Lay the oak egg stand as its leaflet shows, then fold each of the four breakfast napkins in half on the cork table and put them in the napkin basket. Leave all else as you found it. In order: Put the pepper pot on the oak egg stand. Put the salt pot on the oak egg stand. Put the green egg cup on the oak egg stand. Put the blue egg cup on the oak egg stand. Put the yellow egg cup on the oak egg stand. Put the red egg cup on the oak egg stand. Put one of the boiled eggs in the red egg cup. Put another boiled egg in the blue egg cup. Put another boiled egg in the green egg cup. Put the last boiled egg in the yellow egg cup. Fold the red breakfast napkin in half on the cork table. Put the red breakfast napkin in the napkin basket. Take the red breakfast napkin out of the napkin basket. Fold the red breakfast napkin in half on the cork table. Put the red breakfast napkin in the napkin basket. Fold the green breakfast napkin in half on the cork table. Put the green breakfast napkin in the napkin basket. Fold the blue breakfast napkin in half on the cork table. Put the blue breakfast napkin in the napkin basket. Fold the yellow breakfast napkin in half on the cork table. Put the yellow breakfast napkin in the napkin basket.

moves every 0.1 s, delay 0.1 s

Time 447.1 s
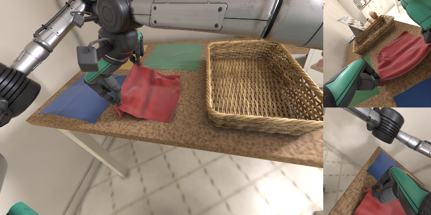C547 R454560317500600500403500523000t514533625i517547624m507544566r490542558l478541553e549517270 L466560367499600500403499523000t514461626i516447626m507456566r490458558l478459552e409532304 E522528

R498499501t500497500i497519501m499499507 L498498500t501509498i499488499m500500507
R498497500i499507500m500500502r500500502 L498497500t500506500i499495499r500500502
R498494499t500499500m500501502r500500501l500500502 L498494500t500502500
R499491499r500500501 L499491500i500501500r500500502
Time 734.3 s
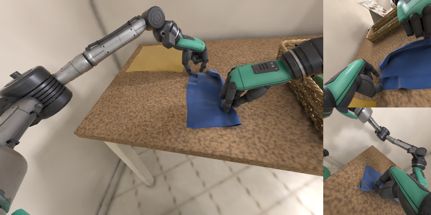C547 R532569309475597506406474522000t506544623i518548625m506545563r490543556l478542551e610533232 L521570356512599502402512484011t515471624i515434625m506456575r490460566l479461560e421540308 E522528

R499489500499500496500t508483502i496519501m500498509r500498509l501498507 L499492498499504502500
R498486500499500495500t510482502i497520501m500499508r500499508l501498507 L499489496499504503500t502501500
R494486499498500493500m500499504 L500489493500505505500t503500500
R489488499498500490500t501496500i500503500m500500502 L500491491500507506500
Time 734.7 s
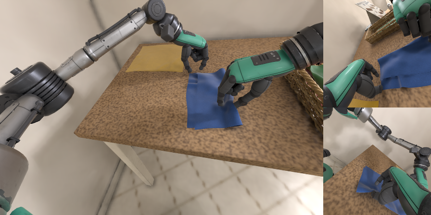C547 R531564309481598505404481522011t515528624i515566625m507543573r490540565l479539558e609530234 L520566354507600501401507489013t513473624i515434625m506456575r490460566l479461560e423538309 E522528

R484492499498500488500t499500500m500501501r500500501l500500501 L500494489499508507500
R481497499498500488500 L500497487500508507500
R481501499497500488500e483481519 L500499486500508507500
R482504499497500489500 L501502487500508506500
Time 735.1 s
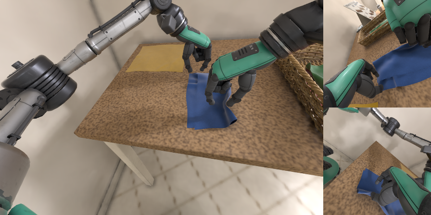C547 R525562308498600501403498522014t515526624i515567625m507543574r490540566l479539560e604523241 L519564350498600501400498501013t515473624i515434625m506456575r490460566l479461560e427536310 E522528

R485508499498500492500 L501506489500506504500
R489512499500500496500 L500509492500503503500
R495512499 L500510496
R498512499500500500500 L500509498e498500500
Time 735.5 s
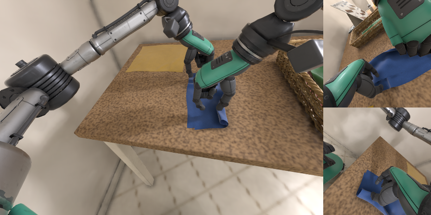C547 R519566308508600498403508522014t515527624i515567625m507543574r490540566l479539560e598519247 L519567345492600501401492508013t515473624i515434625m506456575r490460566l479461560e428536310 E522528

R500510500 L500507500
R500506500 L500505500
hold
hold
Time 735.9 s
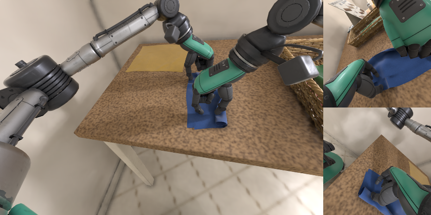C547 R519569308508600498403509522014t515527624i515567625m507543574r490540566l479539560e598521247 L519570345492600501401492508013t515473624i515434625m506456575r490460566l479461560e428536310 E522528

hold
hold
R498500500498500492500 L499502500500500501500
R497499500497500486500i499499500e481481514 L499502500500500502500
R496499501498500489500 L498502501
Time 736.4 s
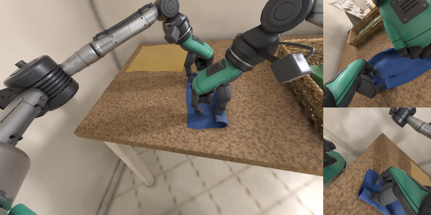C547 R519569308515599496404516522014t515527624i515567625m507543574r490540566l479539560e597519249 L519570345491600502401491508013t515473624i515434625m506456575r490460566l479461560e427536310 E522528

R497500501 L496502501
R497500501 L494502501
R495500501i500501500 L491502502
R493500502 L488502502
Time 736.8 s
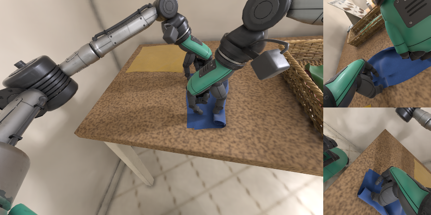C547 R518569308522598495405522522013t515527624i515565625m507543574r490540566l479539560e592516252 L518570346491600502401491508014t515473624i515433625m506456575r490460566l479461560e427536310 E522528

R492500502 L487502502
R493500502i500502500 L489502502
R495500502i500502501 L491502501
R496500501i500503501 L493502501i499501500
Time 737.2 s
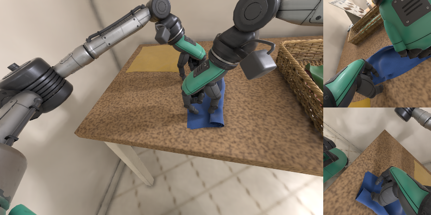C547 R515569309522597495405522522013t515527624i515565625m507544574r490540566l479539560e591516253 L514570347491600502401491508014t515473624i515433625m506456575r490460566l479461560e424536309 E522528

R497500501 L494502501i499502500
hold
R499500500i499503500 Li500502500
Li500502500
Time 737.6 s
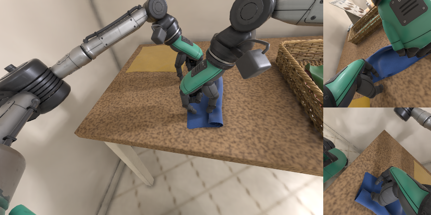C547 R514569309522598495405522522013t515527624i515566625m507544574r490540566l479539560e590516254 L512570347491600502401491508013t515473624i515433626m506456575r490460566l479461560e422536309 E522528

hold
Rt500497500i499506500
R502501499501500504500t500491500i499513500 Li500502499
R505502499502500508500t500486500i499520500 L499503500
R506503499502500510500t500483500i500526499 Li500502499
R505503499502500510500t500482500i501532497
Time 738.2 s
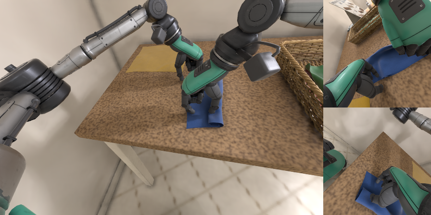C547 R515569309516599497404516522025t515519624i515574625m507544574r490540566l479539560e593518252 L512570347491600502401491508013t515473624i515434625m506456575r490460566l479461560e422536309 E522528

R504503499501500508500t500482500i502536495 Li500501500
R503503499500500505500t500487500i502528494
R503501499i501508498
R503500499500500501500i499489504
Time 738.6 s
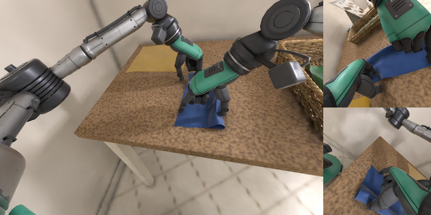C547 R516570309504600499403504522066t515497625i516614620m507544574r490540566l479539560e598523248 L512570347491600501401491508013t515473624i515435625m506456575r490460566l479461560e422536309 E522528

R503500500i498485506
R503500500i499490503 Li500500501
R504500499500500500500i499494501
R504501499i500494501
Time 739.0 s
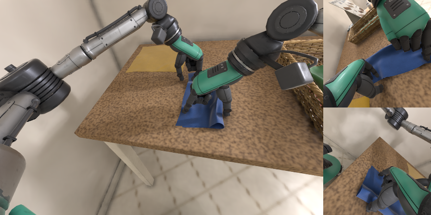C547 R518570309503600499403503522063t515495625i515603625m507544574r490540566l479539560e599523247 L512570347491600502401491508013t515473624i515434625m506456575r490460566l479461560e422536309 E522528

R504501499500500500500e502499498
R503501500e502498498
R503501500500500500500i500496501e502500498 Li500500499
R504501499e502499497 Li500499499
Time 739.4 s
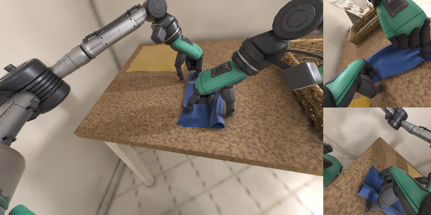C547 R519570308502600500403502522062t515495624i515600625m507544574r490540566l479539560e600523246 L512570347491600502401491508012t515473624i515435626m506456575r490460566l479461560e422536309 E522528

R504501499500500500500i500496501
R503501499500500501500i501496501
R503501499
R503501500i501498501
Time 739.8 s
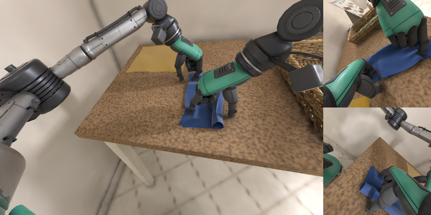C547 R520570308501600500403501522061t515495624i515598625m507544574r490540566l479539560e601524245 L512570347491600502401491508013t515473624i515434625m506456575r490460566l479461560e422536309 E522528

R503501500500500500500 Li500500501
R504500499
R504501499500500500500
hold
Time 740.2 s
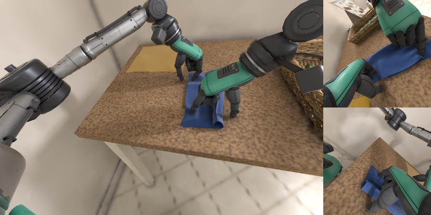C547 R522570308500600500403500522062t515495624i515599626m507544574r490540566l479539560e602524244 L512570347491600502401491508013t515473624i515434625m506456575r490460566l479461560e422536309 E522528

R501501500500500500500 Li500499500
hold
hold
R501500500t500505500i500494500 L500499500499501501500t500505500i500493500
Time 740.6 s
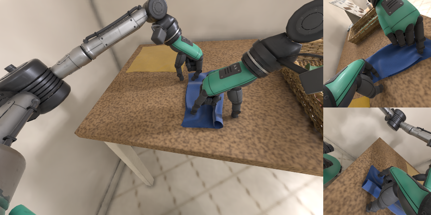C547 R522570307500600500403500522062t515495624i515599626m507544574r490540566l479539560e602524243 L512570347491600502401491508013t515473624i515434625m506456575r490460566l479461560e422536309 E522528

R501499500t500511500i500489500 L500496500499501500500t500506500i500490500
R500497500t500511500i500489500 L501492500500502499500i500490500
R500496499t500510500i500489500 L502487500500502498500i500498500
R500495498t500511500i500489500 L503485500500502498500
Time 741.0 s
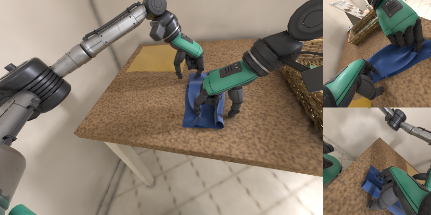C547 R522570307500600500403500522046t515505625i515589626m507544574r490540566l479539560e602524243 L512568347491600501401491510023t514479624i515424625m506456575r490460566l479461560e423536309 E522528

R500495498t500510500i500489500 L505485500500502498500i500503500
R500496498t500509500i500489500 L509487500500502498500
R500496498t500507500i500495500 L513489500500503498500
R501496497t500502500i500496500 L515493500500503498500
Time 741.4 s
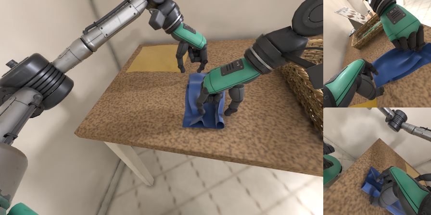C547 R523568306500600500403500522028t515517625i515575626m507544574r490540566l479539560e603524242 L515562347495600501401495514022t514479624i515427625m506456575r490460566l479461560e425534310 E522528

R501497496t500503500 L516496500500503498500
R501499496t500502499i500494499 L516499499
R501499496t500502500i500499500 L517499499500502499500
R501499495i500501500 L517499499500502499500
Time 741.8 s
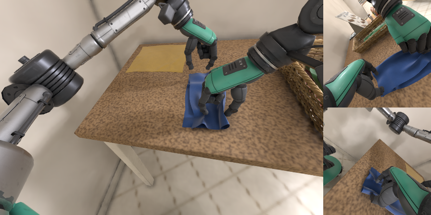C547 R523567305500600500403500522022t515521624i515571625m507544574r490540566l479539560e603523241 L522560347497600501402497517022t514479624i515427625m506456575r490460566l479461560e432534311 E522528

R502499495500500501500 L517499499500502498500e514496502
R502499495 L517499499500502498500
R501499496 L517499500
R501499496 L515499500500501499500
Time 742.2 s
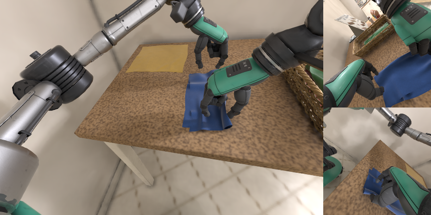C547 R524567303499600500403499522023t515521625i515573626m507544574r490540566l479539560e605523240 L530560347499600500402499521022t514479624i515427625m506456575r490460566l479461560e438533312 E522528

R501499497 L512499500500501499500
R501499497 L509499499500501499500
L506499500500501499500
hold
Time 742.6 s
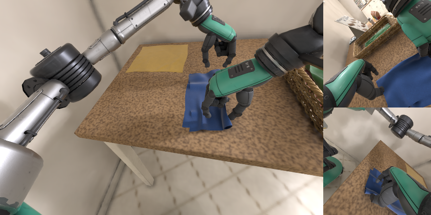C547 R524566302499600500403499522023t515521625i515573626m507544574r490540566l479539560e605523238 L535560347500600500402500522022t514479624i515427625m506456575r490460566l479461560e443533312 E522528

L501500500
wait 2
R501500499
R503500498 L500501500500500501500
R505501498500500499500 L500502500
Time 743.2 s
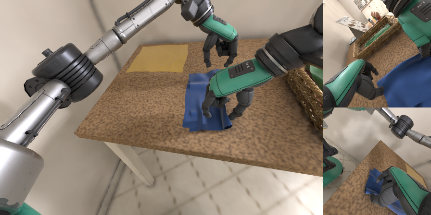C547 R524566302499600500403499522023t515521625i515573626m507544574r490540566l479539560e606523238 L535560347500600500403500522022t514479624i515427625m506456575r490460566l479461560e444533312 E522528

R506502498500500498500 L501502499500500501500
R506503497 L501503499501500502500
R505504497499500499500 L500503499
R503506498 L501503499500500501500
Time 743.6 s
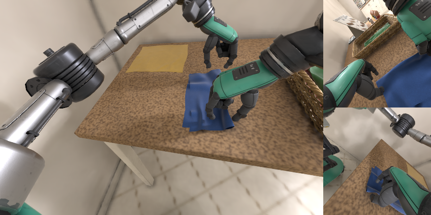C547 R527567301501600500403501523023t515521625i515573626m507544574r490540566l479539560e607524237 L536561347498600501403498522022t514479624i515427625m506456575r490460566l479461560e445533311 E522528

R501506499 L501503500500500502500
R500505500e500498500 L501503500
R500503500 L500503500501500502500
R498501500 L500504500
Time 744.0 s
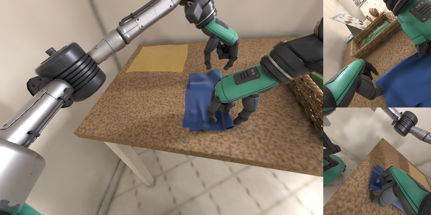C547 R528570300501600499403502523023t515521625i515573626m507544574r490540566l479539560e607524236 L536562347496600501403496522022t514479624i515427625m506456575r490460566l479461560e446533311 E522528

R497501501 L501503500500500502500
R495501502 L500503500500500502500
R494501503 L500503500
R494501503i499502500 L500503499501500501500
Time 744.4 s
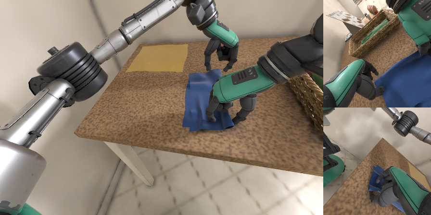C547 R526570301501600499403501522021t515521625i516571625m507544574r490540566l479539560e606524237 L536564347493600502403493522022t514479624i515427625m506456575r490460566l479461560e447532311 E522528

R494501503i499503501 L501504499
R495501502i499505501 L501504500500500501500
R496500502 L500505500
Ri499507501 L499504500500500501500
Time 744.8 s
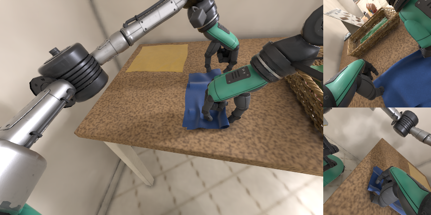C547 R524570302501600499403501522020t515521625i515569625m507544574r490540566l479539560e605524239 L536566347492600502403491522022t514479624i515427625m506456575r490460566l479461560e448533311 E522528

R499499500501500501500i499507500 L499504500
R500498499501500502500 L500504500
R502497499501500502500i499502500 L500504500
R505497499501500502500i500498500 L500504500
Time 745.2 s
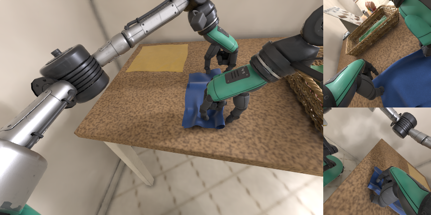C547 R524569302500600500403500522024t515521625i515576625m507544574r490540566l479539560e605524239 L536568347491600502403491522022t514479624i515427625m506456575r490460566l479461560e448534311 E522528

R506499499500500502500i501497500 L500503500500500501500
R506500499500500502500i501497500 L500502500
R505500499 L500501500
hold
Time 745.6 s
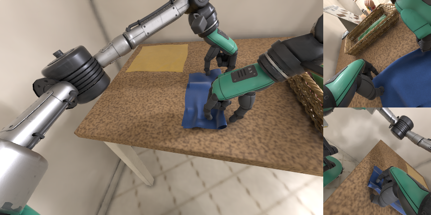C547 R526569302497600501403497522023t515521625i515574625m507544574r490540566l479539560e607525237 L536569347490599502403490522022t514479624i515427625m506456575r490460566l479461560e448534311 E522528

R500500499 L499500499
hold
hold
R498501500t500504500i500497500 Lt501498500i500503500
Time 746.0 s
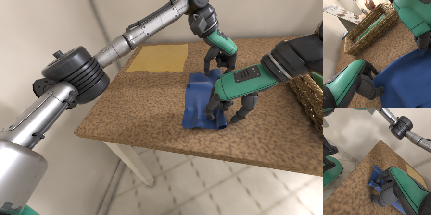C547 R526569301497600501403497522023t515521625i515573626m507544574r490540566l479539560e607525236 L536569347490599502403490522022t514479624i515427625m506456575r490460566l479461560e448534311 E522528

R496501501t500506500i500495500 L499500500t501496500i500505500
Ri500495500 Lt500496500
Rt500505500i500495500 Lt500496500i500505500
Rt500505500i500495500 Lt500496500i500505500
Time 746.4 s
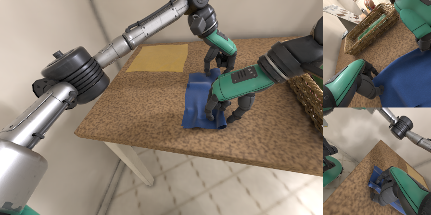C547 R525569302497600501403497522016t515526625i515569626m507544574r490540566l479539560e607526237 L536570347490599502403490522017t515476624i516431625m506456575r490460566l479461560e448534311 E522528

Rt500505500i500494500 Lt500496500i500505500
Rt500505500i500494500 Lt500496500i500505500
Rt500505500i500494500 Lt500496500i500505500
Rt500505500i501494500 Lt500496500i500505500
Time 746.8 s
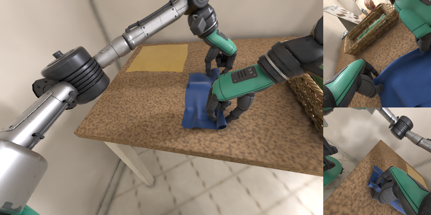C547 R525569302497600501403497522007t515531625i515563626m507544574r490540566l479539560e607526237 L536570347490599502403490522010t515472624i516436626m506456575r490460566l479461560e448534311 E522528

Rt500505500i501494500 Lt500496500i500506500
Rt500506500i501494500 Lt500496500i501506500
Rt500506500i501494500 Lt500496500i501506500
Rt500506499i501494499 Lt500496500i501506500
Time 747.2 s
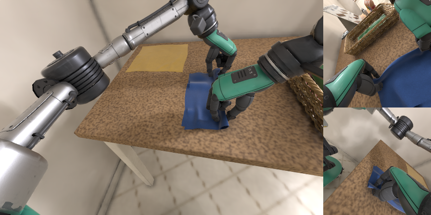C547 R525569302497600501403497522000t515537625i516556626m507544574r490540566l479539560e607526237 L536570347490599502403490522002t515467624i516443626m506456575r490460566l479461560e448534311 E522528

Rt500507499i501493498 Lt500496500i501506499
Lt500495500i501506498
Rt500505498i500495498 Lt500495500i501505498
Rt500509497i501490497m500500498r500500498l500500498 Lt499494500i500504499
